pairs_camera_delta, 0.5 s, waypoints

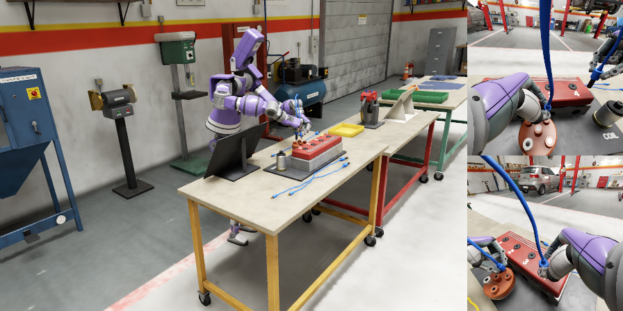R 363 -142 1901, 29 58 76, 91 9 -41, 7, tips 14 31 124, 15 61 125, 7 45 63, -10 38 59. L 422 -132 2045, -32 94 -16, -82 -19 54, 1, tips 11 -35 124, 17 -58 125, 7 -44 65, -10 -38 59. Base. Camera 791, -7 -93 -35

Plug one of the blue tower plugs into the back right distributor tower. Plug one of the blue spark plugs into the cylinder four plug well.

R: position x=+0 y=+0 z=+0 grip=-7 thumb thumb_x=+3 thumb_y=+20 thumb_z=-7 index index_x=+3 index_y=-19 index_z=-7 middle middle_x=+0 middle_y=+0 middle_z=+0 ring ring_x=+0 ring_y=+0 ring_z=+0 | L: position x=-2 y=+13 z=+1 rotation rx=-0.1 ry=-0.1 rz=-0.1 grip=-1 thumb thumb_x=+6 thumb_y=-21 thumb_z=-8 index index_x=+2 index_y=+20 index_z=-9 middle middle_x=+0 middle_y=+0 middle_z=+0 ring ring_x=+0 ring_y=+0 ring_z=+0 | base forward=+0 left=+0 turn_left=+0.0
